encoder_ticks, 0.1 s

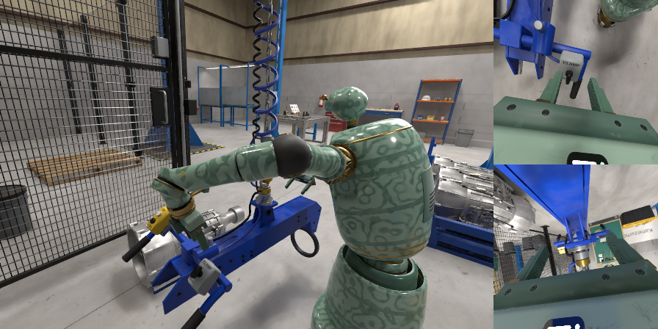R joints 50 56 -47 119 112 -56 144, 484 -107 669, 6 84 -54, -100 9 2, 100. L joints 52 111 -56 82 160 -97 -98, 361 619 754, -4 -35 -94, -100 10 0, 45. Torso joints 84. Base. Camera -110 936 1160, 65 -70 -29, -72 -69 3
2613,2680,1510,3403,3319,1410,3692,100,2644,3308,1416,2976,3868,945,936,45,84,0,0,2048

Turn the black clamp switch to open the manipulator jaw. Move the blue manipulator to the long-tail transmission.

2627,2622,1478,3387,3246,1420,3729,100,2646,3298,1410,2986,3803,1000,929,45,84,0,0,2048
